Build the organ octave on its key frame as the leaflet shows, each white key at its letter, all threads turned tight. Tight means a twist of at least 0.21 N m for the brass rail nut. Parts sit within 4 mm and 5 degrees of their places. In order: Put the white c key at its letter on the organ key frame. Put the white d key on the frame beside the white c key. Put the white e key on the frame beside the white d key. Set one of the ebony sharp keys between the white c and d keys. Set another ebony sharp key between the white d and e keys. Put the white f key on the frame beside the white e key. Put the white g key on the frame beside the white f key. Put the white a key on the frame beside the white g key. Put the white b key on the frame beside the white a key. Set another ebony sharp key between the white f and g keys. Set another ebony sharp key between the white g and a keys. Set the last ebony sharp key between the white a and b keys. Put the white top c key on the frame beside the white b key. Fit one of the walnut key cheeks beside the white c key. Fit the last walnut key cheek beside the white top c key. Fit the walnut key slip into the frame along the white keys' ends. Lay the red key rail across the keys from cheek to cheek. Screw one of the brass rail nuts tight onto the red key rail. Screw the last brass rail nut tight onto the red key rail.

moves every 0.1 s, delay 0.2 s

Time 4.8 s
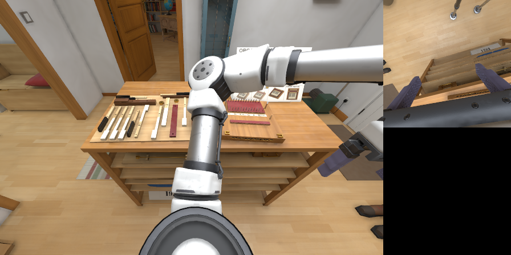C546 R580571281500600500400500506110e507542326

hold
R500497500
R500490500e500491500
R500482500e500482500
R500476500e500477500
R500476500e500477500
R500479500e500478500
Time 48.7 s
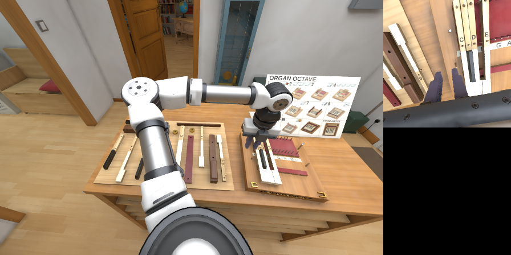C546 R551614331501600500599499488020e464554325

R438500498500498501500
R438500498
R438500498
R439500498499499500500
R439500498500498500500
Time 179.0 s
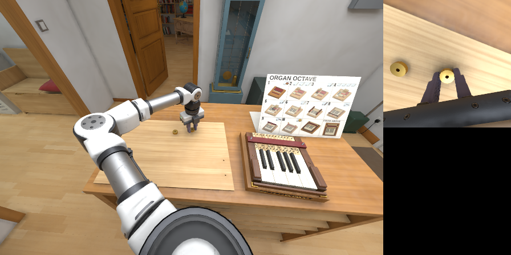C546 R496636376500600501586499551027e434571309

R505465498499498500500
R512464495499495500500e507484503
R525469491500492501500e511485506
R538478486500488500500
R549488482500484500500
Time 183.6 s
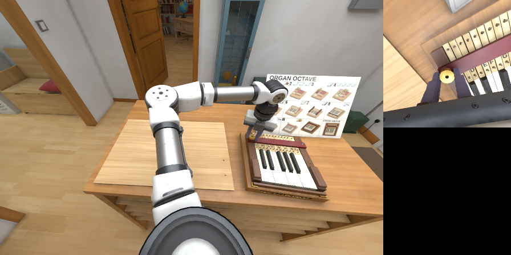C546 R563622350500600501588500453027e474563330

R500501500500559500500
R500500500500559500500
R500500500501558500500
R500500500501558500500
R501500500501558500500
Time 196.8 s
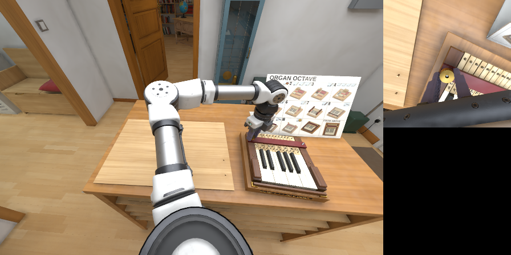C546 R563622350500600501587499549027e475559330

R500500501501562500500
R500500501501562500500
R501500501501562501500
R501500501501562501500
R501500501501562500500
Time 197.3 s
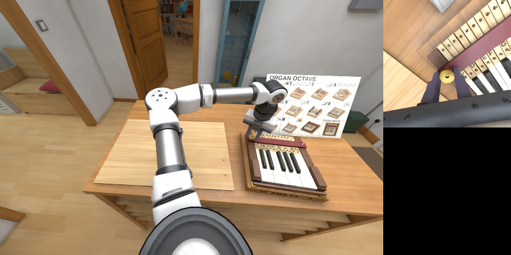C546 R563622350501600501583500444027e474565331

R501500500501561500500
R501500500501561500500e500508501
R501500500501562500500
R501500500501562500500
R501500500501562500500
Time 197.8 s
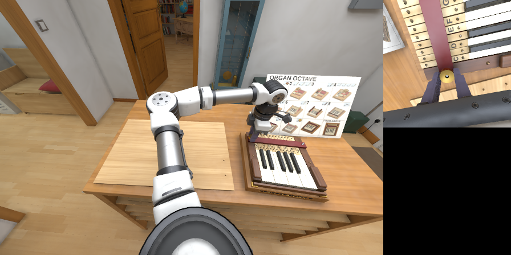C546 R563622350500600500488500401027e474569331

R501500500501562500500
R501500500500562500500
R501500500500562500500
R500500500500562500500e501508501
R500500500500561500500
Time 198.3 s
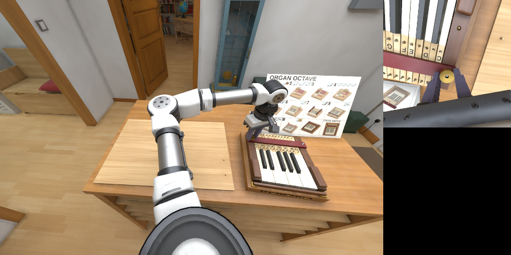C546 R563622350500600501402500478027e475571332

R500500500500561500500
R500500500501562500500
R500500500501558500500
R500500500501537501500
R500500500501515501500
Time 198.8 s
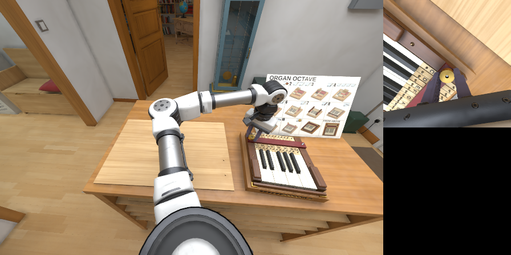C546 R563622350501600501437500577027e475575332

hold
hold
R500500500500499500510
R500500500500499500508
hold
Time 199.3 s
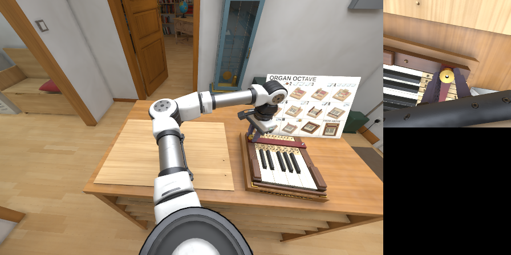C546 R563622350501600500466500594027e475575332

hold
hold
hold
R500500500500496500500
R500500500500476500500
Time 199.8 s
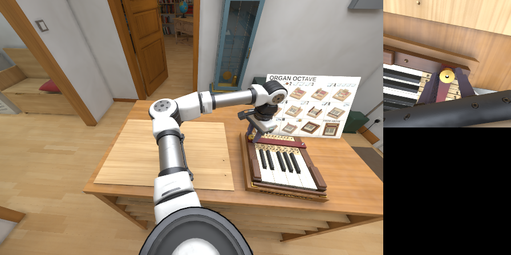C546 R563622350500600500465500594035e475575332

R500500500500453500500e500499500
R500500500500441500500
R500500500500439500500
R500500500500439500500
R500500500500438499500
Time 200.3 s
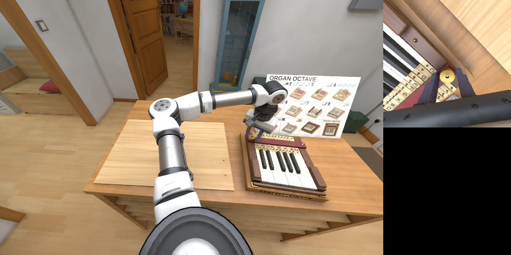C546 R563622350500600501415500552035e475574332

R500500500500438499500
R500500500500438500500e501498500
R500500500500439500500
R500500500500439499500
R500499500500438499500
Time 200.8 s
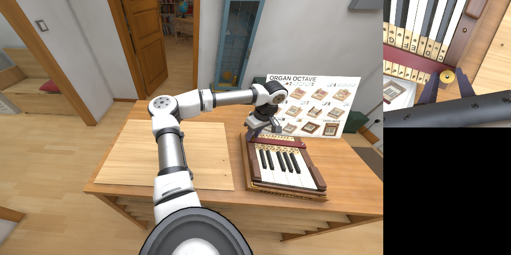C546 R563622350500600501410500457035e475572332

R500500500500438499500
R500500500500438500500
R500500500500438500500
R500500500500439499500
R500500500500439499500
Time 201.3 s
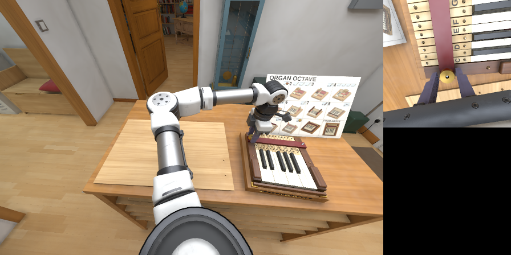C546 R563622350500600501510501400035e474568331

R500500500500438499500e499495499
R500500500500438499500
R500500500499439500500
R500500500499439500500
R500500500500438500500
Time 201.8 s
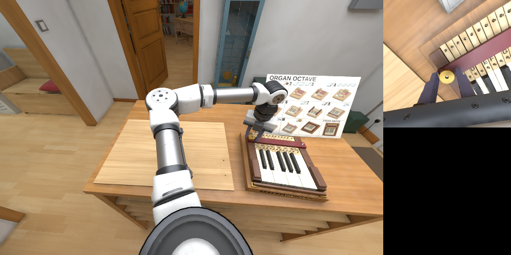C546 R563622350501600501593500464035e474565331

R499500500500438500500
R500500500500438500500
R500500500500438500500e501491498
R500500500500439500500
R500500500500443499465
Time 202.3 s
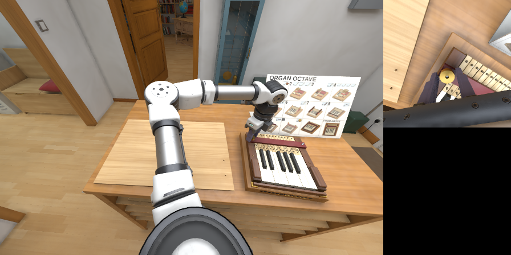C546 R563622350500600501574500568035e475559330

R500500500500463500500
R500500500500485500500
hold
R500500500500504500500
R500500500500525500500
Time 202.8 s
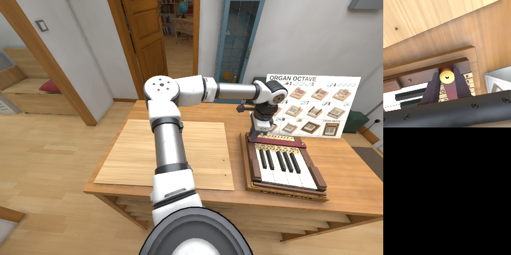C546 R563622350500600501516499599027e475555329

R501500500500547500500
R501500500500559500500
R501500500500562500500e499513503
R500500500500562500500
R500500500500562500500
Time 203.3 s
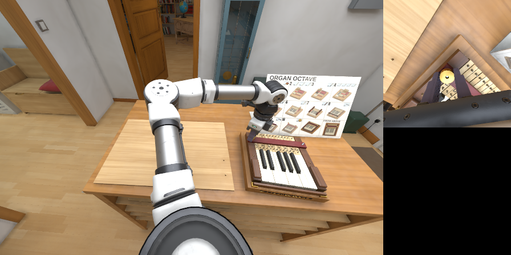C546 R563622350500600501574499567027e475558329

R500500500500562500500
R500500500501562500500
R500500500501562500500e500511502
R500500500500561501500
R500500500500561501500
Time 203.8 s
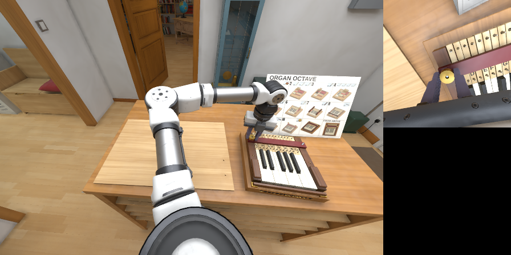C546 R563622350501600501593500464027e474563330

R500500500501562501500
R500500500501562500500
R500500500501562500500
R500500500501562500500
R500500500501562501500e500508501
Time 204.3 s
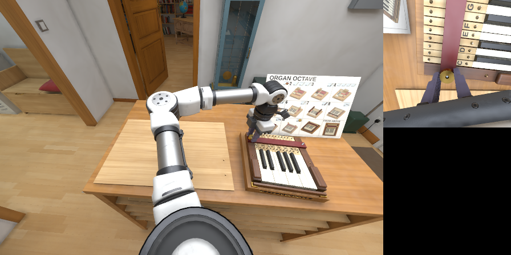C546 R563622350501600501509500400027e474568331

R500500500501561501500
R500499500501561500500
R500499501500562500500
R500499501500562500500
R500499501500562500500
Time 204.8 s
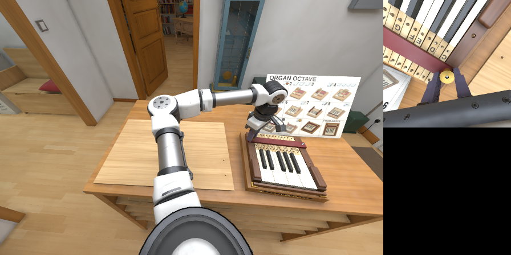C546 R563622350500600501415501447027e474571332

R500499501500562500500
R500499501501562500500
R500499501501561500500e502507501
R501499501501561501500
R501499501501558501500
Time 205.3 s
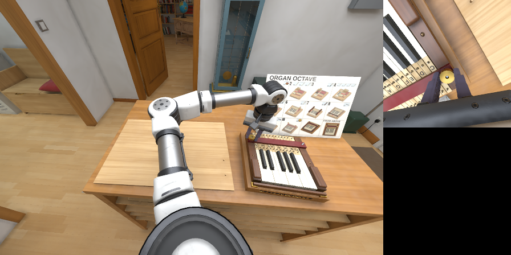C546 R563622350501600501415500553027e474574332

R501499501501537500500
R501499501501514500500
hold
hold
R501499501501500500510
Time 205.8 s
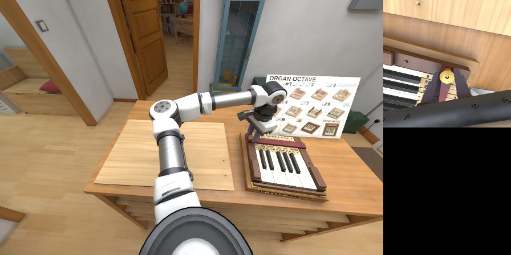C546 R563623350500600500465500594027e475576332

R501499500501500500508
hold
hold
hold
R500500500
R499501501500496500500
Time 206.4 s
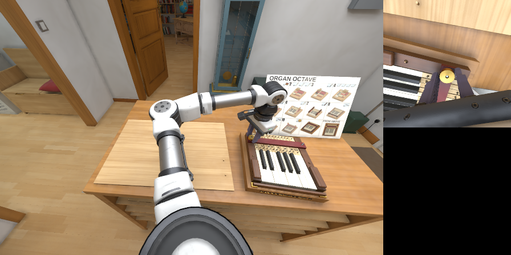C546 R563623350500600501466499594035e475576332

R499500501500478500500
R500500500500458500500
R500500500500448499500
R500500500500446499500
R500500500499445500500
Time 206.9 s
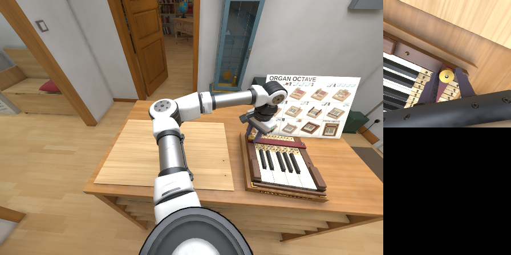C546 R563623350500600501439499579035e475575332

R500500500499445500500e501499500
R500500500500445500500
R500500500500445499500
R500500500500446499500
R500500500500446500500
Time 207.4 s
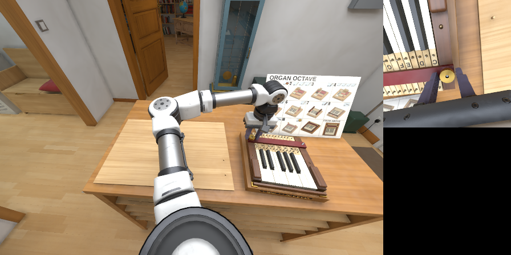C546 R563622350500600501400500494035e475573332

R500500500500446500500
R500500500500445499500
R500500500500445499500e500499500
R500500500500445500500
R500500500500446500500
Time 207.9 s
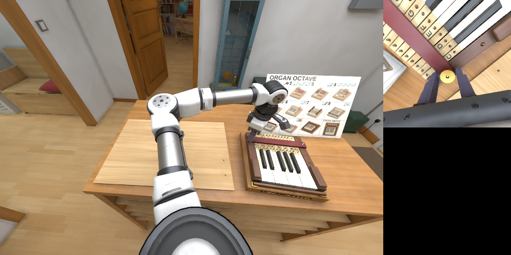C546 R563622350500600501450501414035e474570331

R500500500500449500465
R500500500500467499500
hold
R500500500
R500500500500500500500
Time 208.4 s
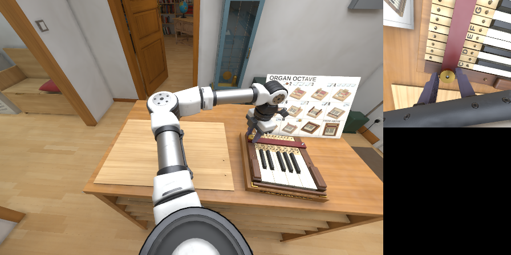C546 R563622350500600501533501406035e474568331

hold
R500500500500504500500
R500500500500524500500
R500500500500545501500
R500500500500557501500
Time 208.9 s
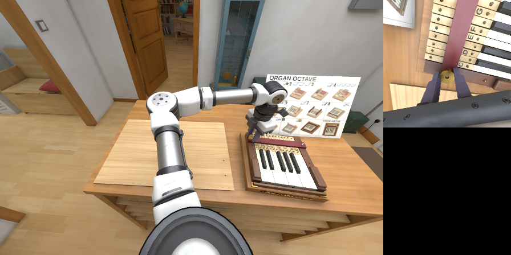C546 R563622350501600501533501406027e474568331

R500500500500559500500
R500500501500560500500
R500500501500560500500
R500500501500559500500
R500500501501559500500e502507501
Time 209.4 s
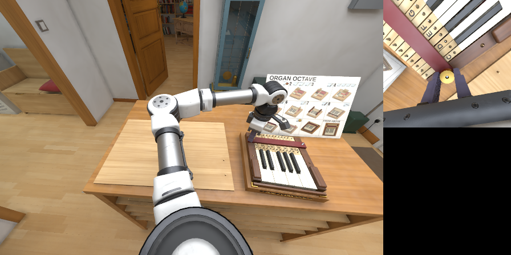C546 R563623350500600501443501418027e474571332

R500500501501559500500
R500500501501560500500
R500500501501560500500
R500500501501556500500
R500500501501536500500
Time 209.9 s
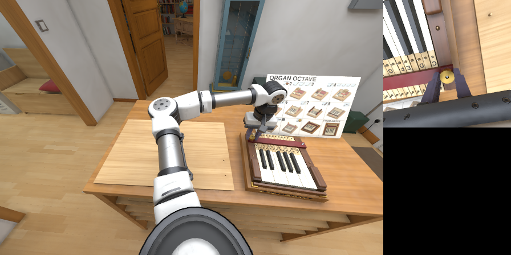C546 R563622350501600500402501521027e474573332

R500500500500515501500
R500500500
hold
R500500500500502500500
R500500500500514500500
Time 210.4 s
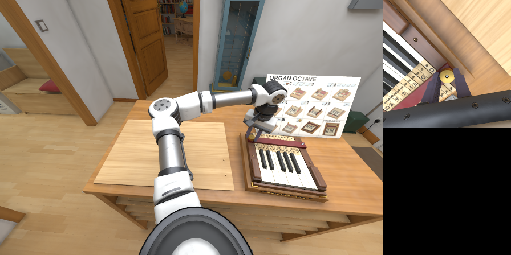C546 R563622350500600501420500560026e475574332

R500500500500528500500
R500500500501536500500
R500499500501535500500
R500499500500523500500e500503500
hold
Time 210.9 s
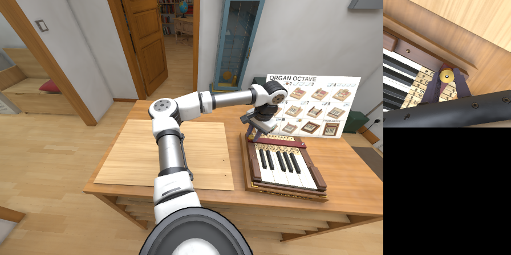C546 R563622350501600501447499585026e475574332

hold
R500500500500502500500
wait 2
R500500500500501500510
R500500500500501500507
hold
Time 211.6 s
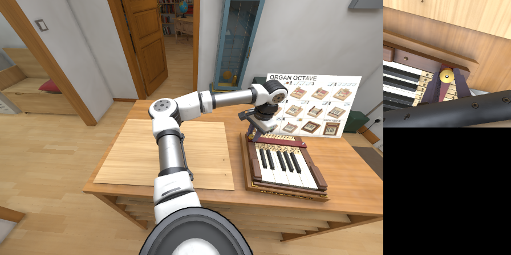C546 R563622350501600501459500591027e475575332

hold
R500498500
R500488500
R498479500500499500503
R489479502500489500500
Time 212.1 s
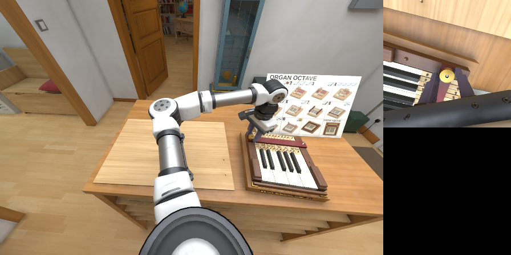C546 R563621350501600501460500592034e475574332

R479486504500477500500
R468493505500465500500
R460498506500457500500
R456500506500452500500e461500485
R455500506500451500500e464500484
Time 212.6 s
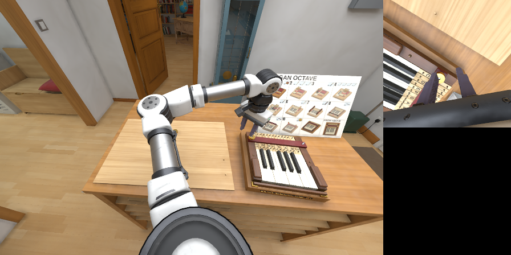C546 R553613351501600501429500571037e468570330

R456500506499451500500
R456500506499451500500
R455500507500450500500
R455500507500450500500
R455500507500451500500
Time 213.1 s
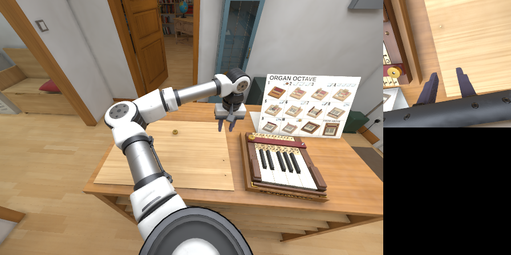C546 R530614355500600501401500490037e449570321

R455500506500451500500
R455500506500450500500
R456500506500450500500
R456500507500451499500
R456500507500451499500
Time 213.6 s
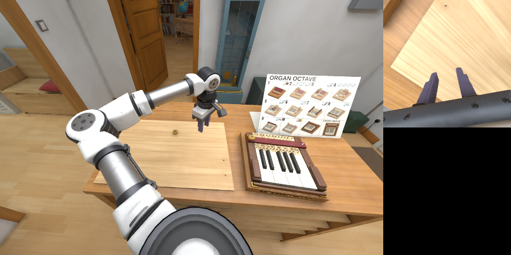C546 R509614358500600501439501421037e433567308

R455500507500451500500
R455500507500451500500e485496478
R456501507500451500500e486498479
R457503506500452500500e488499481
R461513506500457500500
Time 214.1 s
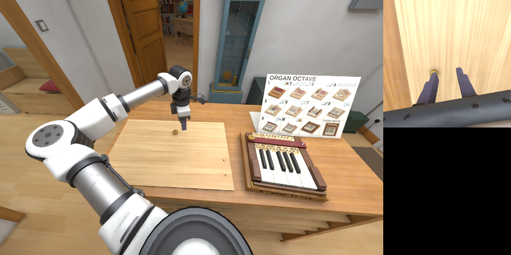C546 R483614362500600501531501405037e423564295

R467522505500464500500
R480525503500477500500
R491521501500490500500
R498514500500497500500
R499509500
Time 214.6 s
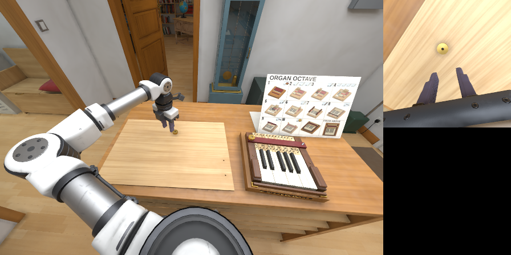C546 R467622364500600501580501440037e418567287

hold
hold
hold
hold
R506506508
R513512516
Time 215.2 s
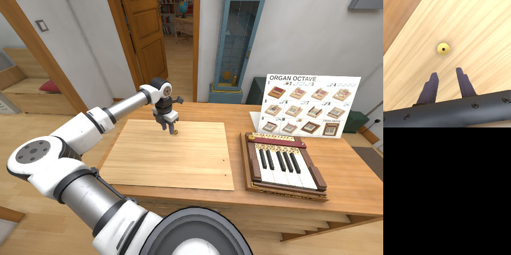C546 R466626364500600501582501442037e418569287

R517518520
R515521519
R510521513
R504520505500500500463
R500512501
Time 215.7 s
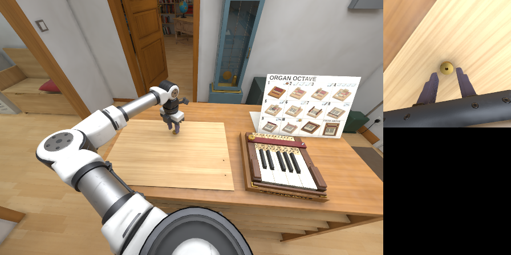C546 R473634372500600501581500442037e422572295

R500505500
hold
R500499500
R500489500
R500478500
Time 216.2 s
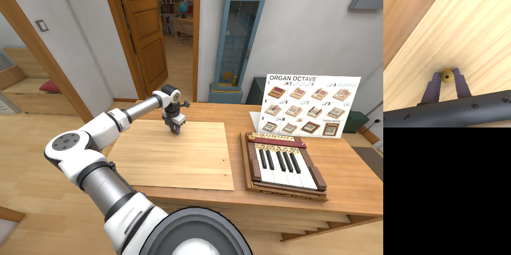C546 R473638373500600501581501442027e423575297

R501468500501499500500
R503463499500498500500
R512462497500495500500
R524465495500491500500
R540475491500486500500
